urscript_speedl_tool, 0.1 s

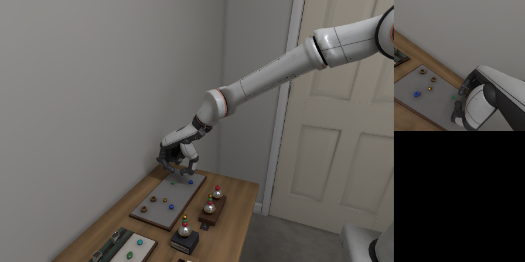R -61 438 660, 1 100 -1, -92 2 39, 7, tips 24 46 155, 25 87 157, 9 61 105, -14 57 94, -31 56 84. Camera 497, 0 39 92, 100 -1 0

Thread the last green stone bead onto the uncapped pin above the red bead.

speedl(in_tool([-0.007, 0.041, 0.033, 0.00, 0.00, 0.00]), a=5)
rq_move(243)
set_thumb([0.000, 0.000, 0.000])
set_index([0.000, 0.000, 0.000])
set_middle([0.000, 0.000, 0.000])
set_ring([0.000, 0.000, 0.000])
set_little([0.000, 0.000, 0.000])
